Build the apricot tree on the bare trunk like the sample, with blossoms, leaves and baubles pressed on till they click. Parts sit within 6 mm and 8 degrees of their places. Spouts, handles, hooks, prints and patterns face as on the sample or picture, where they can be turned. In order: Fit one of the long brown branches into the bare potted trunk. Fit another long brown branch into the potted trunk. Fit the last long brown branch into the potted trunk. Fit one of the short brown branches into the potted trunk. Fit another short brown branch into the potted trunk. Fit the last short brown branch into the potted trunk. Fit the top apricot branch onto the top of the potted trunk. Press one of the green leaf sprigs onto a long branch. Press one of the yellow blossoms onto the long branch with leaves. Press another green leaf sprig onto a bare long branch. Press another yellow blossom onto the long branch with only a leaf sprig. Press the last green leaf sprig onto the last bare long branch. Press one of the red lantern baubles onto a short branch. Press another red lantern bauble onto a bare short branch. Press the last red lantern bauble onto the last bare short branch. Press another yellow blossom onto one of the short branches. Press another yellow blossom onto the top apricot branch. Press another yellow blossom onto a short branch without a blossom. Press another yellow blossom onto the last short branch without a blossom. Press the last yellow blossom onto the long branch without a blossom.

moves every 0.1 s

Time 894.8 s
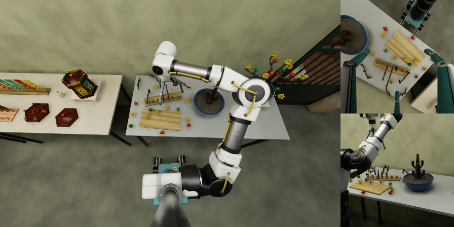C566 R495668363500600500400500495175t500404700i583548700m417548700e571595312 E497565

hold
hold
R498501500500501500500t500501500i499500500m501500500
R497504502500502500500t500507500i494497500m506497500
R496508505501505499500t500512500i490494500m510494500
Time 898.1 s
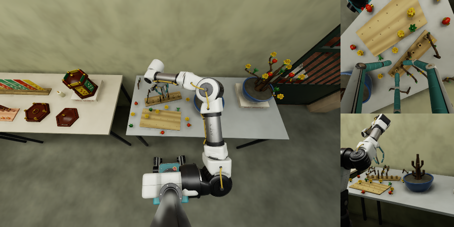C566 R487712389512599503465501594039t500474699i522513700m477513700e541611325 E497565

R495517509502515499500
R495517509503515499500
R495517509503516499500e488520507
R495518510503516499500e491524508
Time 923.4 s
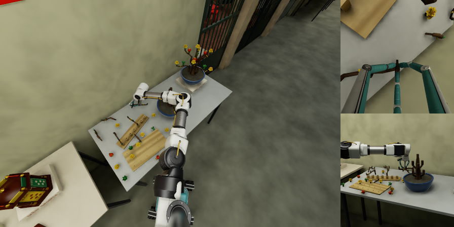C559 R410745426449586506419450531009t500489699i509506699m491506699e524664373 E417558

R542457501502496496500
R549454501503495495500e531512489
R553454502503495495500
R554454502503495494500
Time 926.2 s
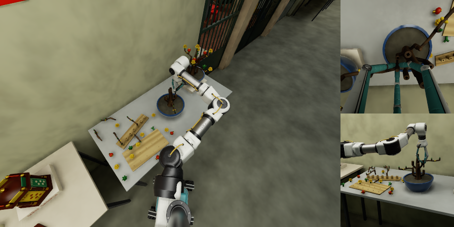C559 R511701434490599511402492481009t500489699i510505699m491505699e569644348 E417558

hold
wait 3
R499498499
R498498499
hold
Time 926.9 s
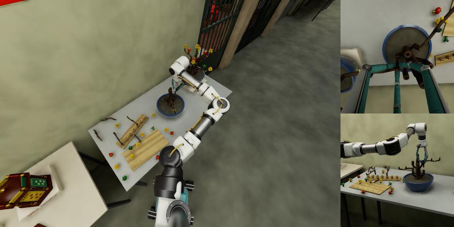C559 R511701433489599511402491481009t500489699i510505699m491505699e568644348 E417558

hold
hold
R499503499500501499500
R498508499500502499500
R497512499500502499500
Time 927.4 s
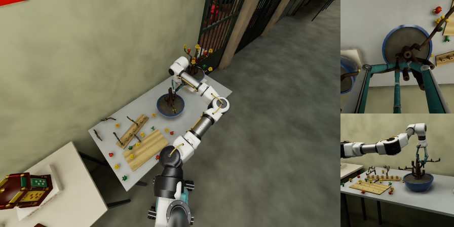C559 R511703434490599511402492482009t500489699i510505699m491505699e568644348 E417558

R497513498500502499500
R498511498
R499509498
R500507499
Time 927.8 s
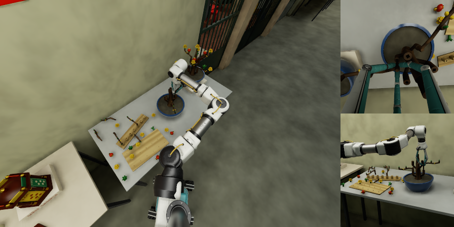C559 R510707433491599511402493483009t500489699i510505699m491505699e568645348 E417558

R500507499
R500506499
R500506499
hold
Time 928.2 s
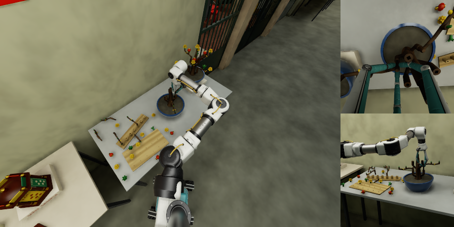C558 R510709434491599511402493483009t500489699i510505699m491505699e568646348 E417558

hold
hold
R499505499t500515495i481487491m518488492
R499507499t500516494i480486490m520488491
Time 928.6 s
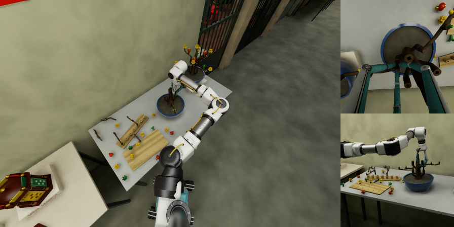C558 R511709434491599511402493483009t500488699i509505699m491505699e568646348 E417558

Rm520488490
hold
hold
R499510499t500517494i479485490m521488491
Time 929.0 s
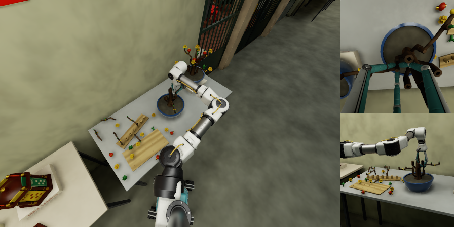C558 R511710434491599511402493483009t500489699i509505698m491505698e568646349 E417558

R499516499i478485489m522487490e497509504
R499521499t500518493
R499522499
R499519499
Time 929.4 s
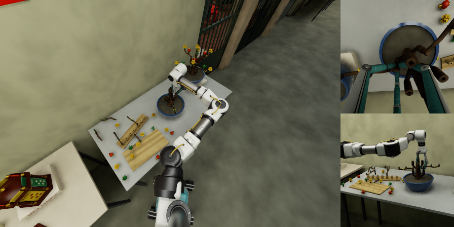C558 R511715434491599511402493483009t500489698i509505698m491505698e569648349 E417558

R499514499
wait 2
Ri477487490m523487490
R499508499
hold
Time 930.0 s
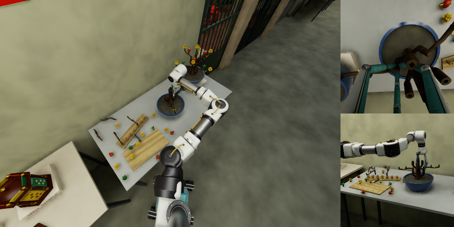C558 R511716435491599512402493483008t500489698i509506698m491505698e569648350 E417558

hold
R499503499
R499499499t500514496i483489493m517490493
R499498499t500505499i494496498m506497498
Rt500499500i500501500m499500500
Ri501501500m499501500
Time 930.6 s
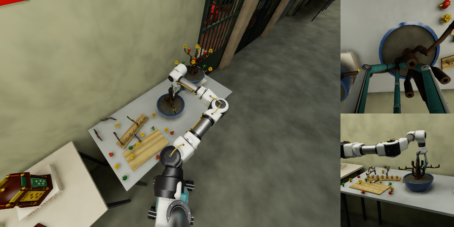C558 R511716434491599511402493483011t500488699i510506699m490506699e569648349 E417558

Rt500498500m499501500
Rt500499500
hold
hold
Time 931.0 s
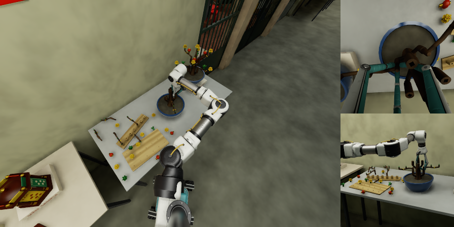C558 R511716434491599511402493483014t500486699i511507699m489506699e569648348 E417558

R500491498i500500499
R501483497t500499500i501501500m498501500
R501471497t500492500i508504500m492505500
R500461497500499500500t500487500i511505501m489506500
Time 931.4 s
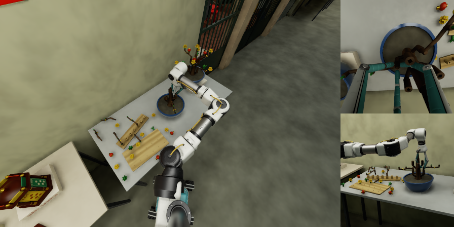C559 R511712433491599511402493483019t500483699i513508699m486508699e569646347 E417558

R500449498501498501500t500486500e494491505
R500441498501497501500t500494501e492489506
R499435497501497501500t500500501i502501500e490487507
R495435494501496500500t500503500e488485508
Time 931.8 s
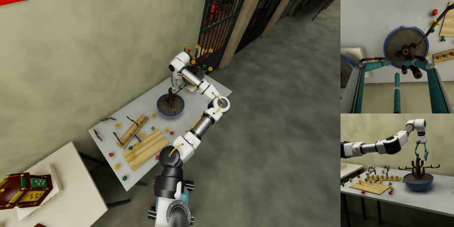C559 R511694433490599512402492480040t500472700i522513699m478513699e568642348 E417558

R481444487502496500500t500502500
R467457478502495501500
R454475470502495501500
R447490466502495501500
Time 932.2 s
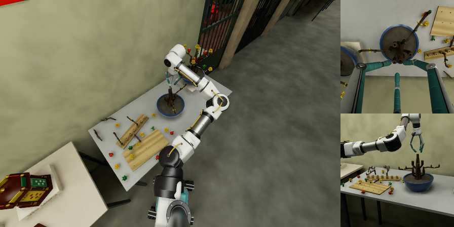C558 R500678426488598514404492474039t500474700i523513699m477513699e565638350 E417558

R445503465502495501500
R445509464502495501500
R445514464502495501500
R444517463502495501500
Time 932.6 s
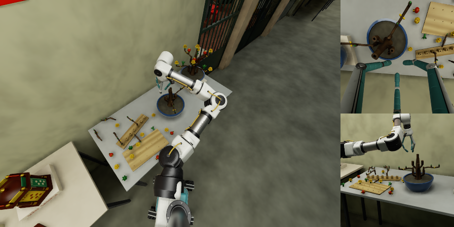C558 R484680416487598516405492470039t500474700i523513699m477513699e563638352 E417558

R444520464502494501500e485507514
R446521465502494501500e483508515
R447522465503494502500e480507516
R447523465503494502500e478505516
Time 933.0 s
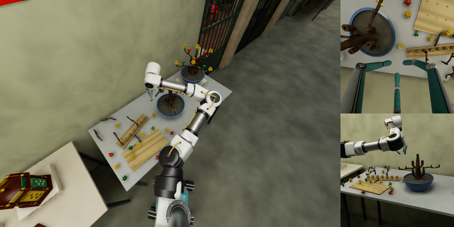C558 R465687405485597517407493463039t500474700i523513699m477513699e558640356 E417558

R448523465503494501500e476504517
R448524465502494501500e471505519
R448525466502494501500
R448525466503494501500
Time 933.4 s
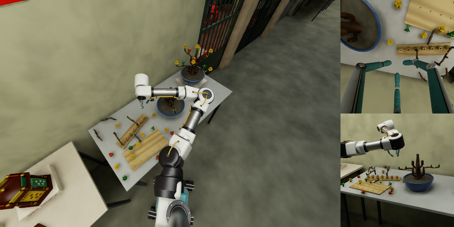C558 R445697392483597520410493456039t500474700i523513699m477513699e549641362 E417558

R449525466503494501500
R449526466503495501500
R449527466503495501500
R448528466503495501500
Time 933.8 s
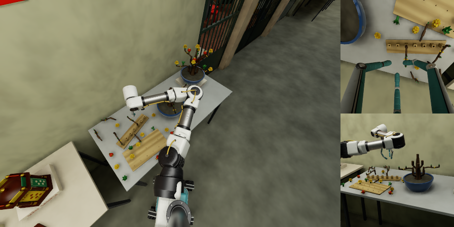C558 R428706382482596522413495450039t500474700i523513699m477513699e535644369 E417558

R449529466503494501500
R450529466502494501500
R451529467502495501500
R451530467503495501500
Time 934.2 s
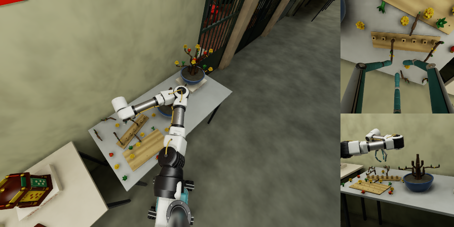C558 R411716371480595524417496445039t500474700i523513699m477513699e517650375 E417558

R452531468503496501500
R452533468503496501500
R454534469502496501500
R455535469502496501500e449527495
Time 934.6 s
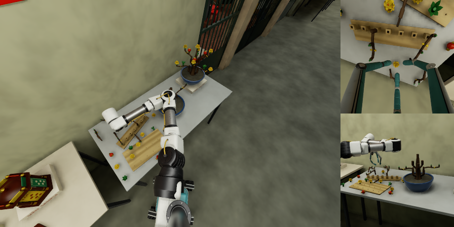C558 R394728361478594525419497441039t500474700i523513699m477513699e498660376 E417558

R460534472502496501500
R465530476502497501500
R473523481502498501500
R481517486
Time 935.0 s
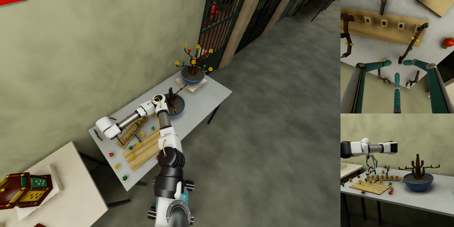C558 R383738353477594527421498438039t500474700i523513699m477513699e483668373 E417558

R490509492
R496503496
hold
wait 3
R502499499
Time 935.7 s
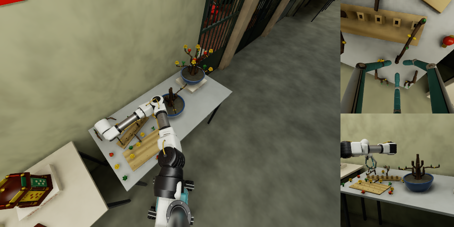C558 R381740352477593527421498438039t500474700i523513699m477513699e480670372 E417558

R503499499
hold
hold
R501498499
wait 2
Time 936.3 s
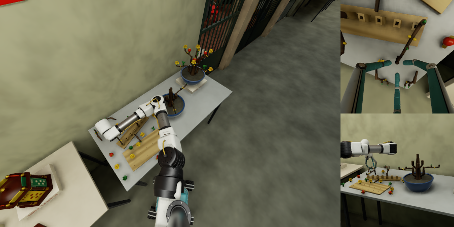C558 R381740352476593527421498438039t500474700i523513699m477513699e481670373 E417558

R500505501500499499500
R498511504500498499500
R497518505499497499500
R497520505t500502500i498499500m502499500
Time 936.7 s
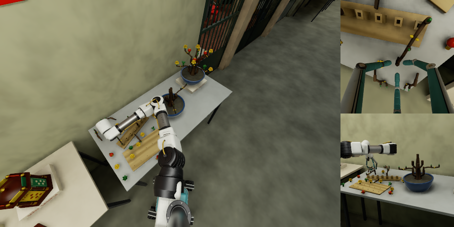C558 R380744354477594526423499436039t500474700i523513699m477513699e481671372 E417558

R497519504t500504499i496498499m504498499
R498516502t500508498i490495498m509495498
R498512501t500504500i497499500m502499500
R499508500t500502500i498499500m502499500
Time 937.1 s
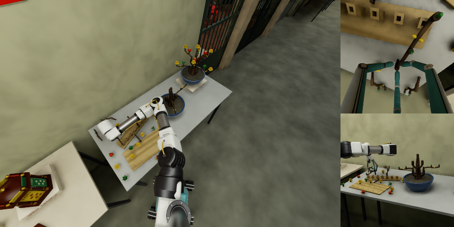C558 R380750355477594525423498436025t500480698i515509698m484509698e481673372 E417558

Rt500507499i492495498m508495498
Rt500499501i502500501m499500501
hold
Rt500499501i502501502m498502502
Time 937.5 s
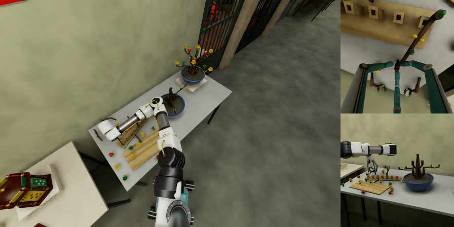C558 R379751355477594525423498436027t500480700i517509699m483509699e480673372 E417558

Rt500505500i497499501m503499501
Ri496498500
Rt500505500i496498500m504497500
Rt500505500i495497500m505497500
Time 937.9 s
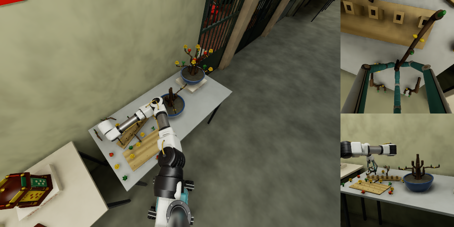C558 R379751355477594525423498436015t500487699i512507699m488507700e480673372 E417558

Rt500505500
Rt500501500i496497500m501500500
Rt500505498i493496497m507496497
Rt500510495i486492493m515491493
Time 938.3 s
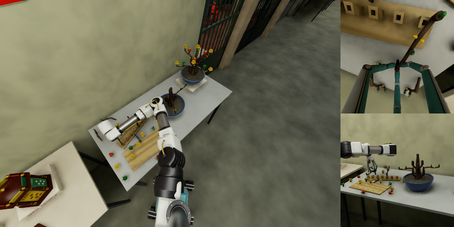C558 R379751355477594525423498436011t500489699i510506700m489506700e480673372 E417558

Rt500515494i481489491m520488491
hold
Ri482490492m519489492
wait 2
R501491499
R502481500
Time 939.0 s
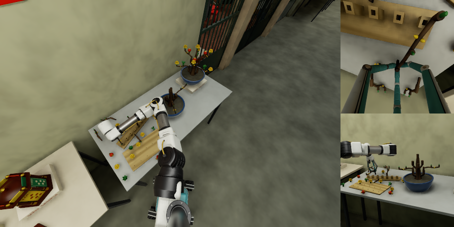C558 R379751355477594525423498436009t500490698i510505699m490506699e480673372 E417558

R506469503500502500500
R514461508499505500500
R528457518496513501500
R543456528493522502500
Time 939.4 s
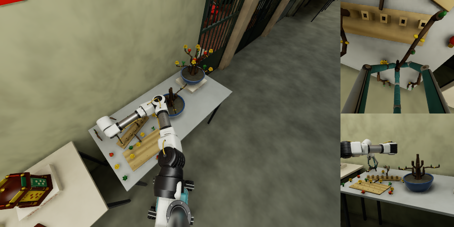C558 R383740358478594525420497440009t500490698i510505699m490506699e485669374 E417558

R553457536490530502500
R557459538489535502500
R556461538489538502500
R556463537489540502500
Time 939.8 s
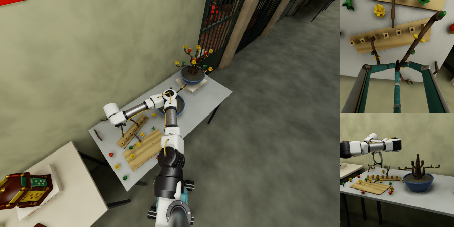C558 R401726370484596521404489475009t500490698i510505699m490506699e503658376 E417558

R555465537490542502500
R554466536491542501500
R552469535491543500500e539486494
R551470534492542500500e534489493
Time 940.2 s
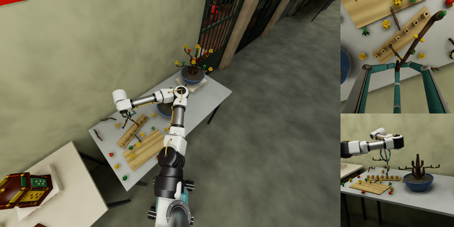C558 R419715382491598516404487524009t500490698i510505699m490506699e518649374 E417558

R550472534493542499500
R551474534494542498500t500513496i481491492
R551476535495543498500
R553477536495543498500
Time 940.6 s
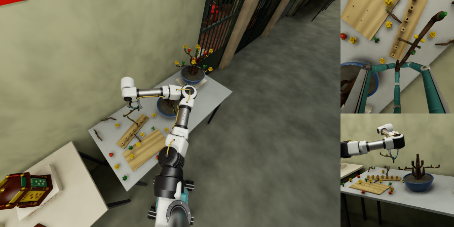C558 R437707394499599511427492568009t500490699i510506699m490506699e528646372 E417558

R554479537496543497500
R556480537497543497500
R558483539498543496500e519493492
R561487541499542495500m520490492e518487491
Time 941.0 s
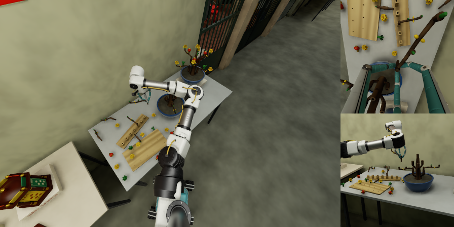C559 R456701407506600505470497595009t500490699i509506699m490506699e537643368 E417558

R563491542500541495500e515483491
R563495542501539494500
R558498539502533495500
R551502534502527496500
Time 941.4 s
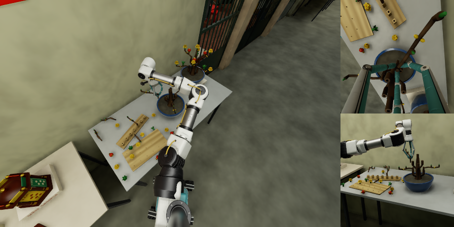C559 R474699419512599501510498599009t500490699i510506699m490506699e541637365 E417558

R540503526501519497500
R530503519501513497500
R518501510501508498500
R509500504
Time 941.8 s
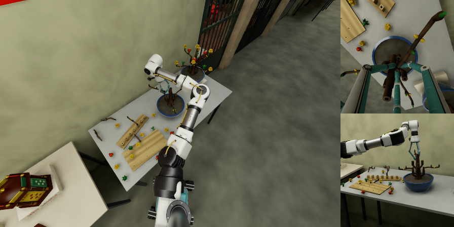C559 R488700428516599498533496594009t500490699i510506699m490506699e543636364 E417558

hold
hold
hold
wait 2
R499499498
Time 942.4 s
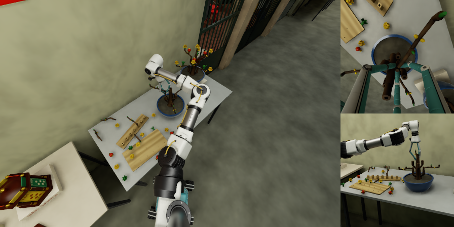C559 R489700429517599498534496594009t500490699i510506699m490506699e543636364 E417558

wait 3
R500498498
hold
hold
R501503498500499501500
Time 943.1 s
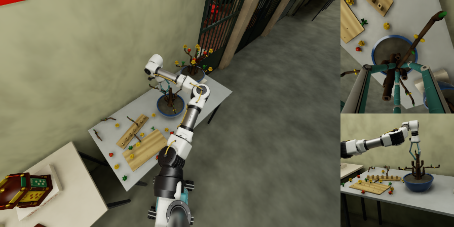C559 R488701428517599499534496594009t500490699i510506699m490506699e543636364 E417558

R501508498500499502500
R502512498500499503500
R501513498
R501511498
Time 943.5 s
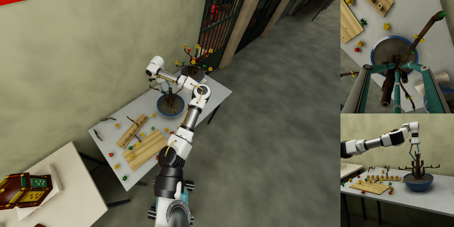C559 R488704428514599498533497594009t500490699i510506699m490506699e544636363 E417558

R500509499
R500507499
R501507499
R501506499
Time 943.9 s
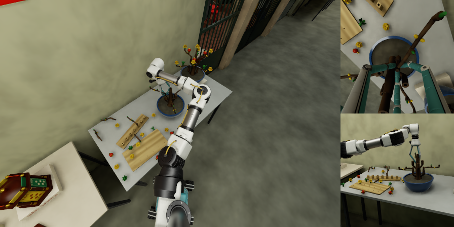C559 R488708428514599498533497594009t500490699i510506699m490506699e545636363 E417558

R501506499t500511496m520490491
hold
R500503498
hold
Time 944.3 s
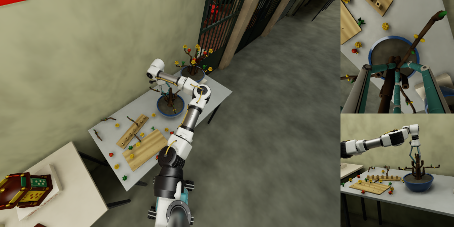C558 R488709429514599499533497594009t500490699i510506699m490506699e545636364 E417558

hold
hold
R501506499t500514495i478489490m523489490
R501511499t500515495i476488489m524488489
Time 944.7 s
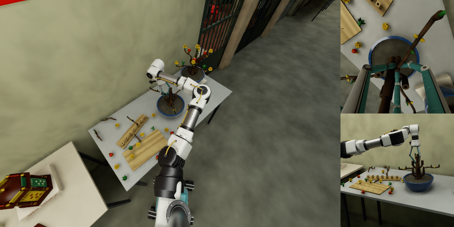C558 R488709429514599499533496594009t500490699i509506699m490506699e545636364 E417558

R501515499t500515494m525488488
R500517499500500500500
R500518499
R500518498
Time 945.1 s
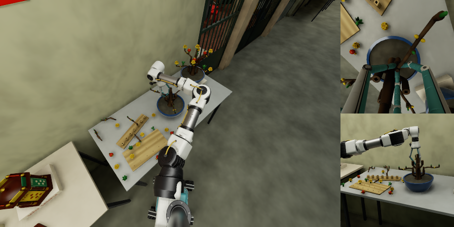C558 R488713429514599499534496594009t500491698i509506699m490506699e545637364 E417558

R500515498
R500512498
hold
hold
